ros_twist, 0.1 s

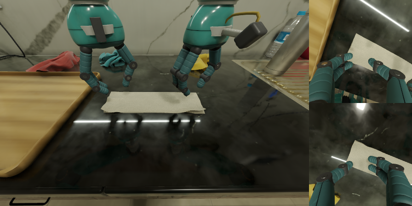R 414 -97 912, 1 -1 -100, -42 91 -1, 36, tips 0 -27 146, 12 26 147, -12 26 146. L 419 101 912, 0 0 -100, 42 -91 0, 36, tips 0 27 145, 12 -26 147, -12 -26 146. Base. Head 0 42. Camera 192 0 1052, 74 0 -67, 0 -100 0

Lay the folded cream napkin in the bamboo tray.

right_twist: {linear: {x: 0.007, y: 0.010, z: -0.004}, angular: {x: 0.00, y: -0.01, z: -0.51}}
right_gripper: {position: 0.036}
right_thumb: {thumb_x: 0.000, thumb_y: 0.000, thumb_z: 0.000}
right_index: {index_x: 0.000, index_y: 0.000, index_z: 0.000}
right_middle: {middle_x: 0.000, middle_y: 0.000, middle_z: 0.000}
left_twist: {linear: {x: 0.004, y: -0.005, z: -0.005}, angular: {x: 0.00, y: 0.00, z: -0.54}}
left_gripper: {position: 0.036}
left_thumb: {thumb_x: 0.000, thumb_y: 0.000, thumb_z: 0.000}
left_index: {index_x: 0.000, index_y: 0.000, index_z: 0.000}
left_middle: {middle_x: 0.000, middle_y: 0.000, middle_z: 0.000}
cmd_vel: {linear: {x: 0.000, y: 0.000}, angular: {z: 0.00}}
head: {pan: 0.00, tilt: 0.00}
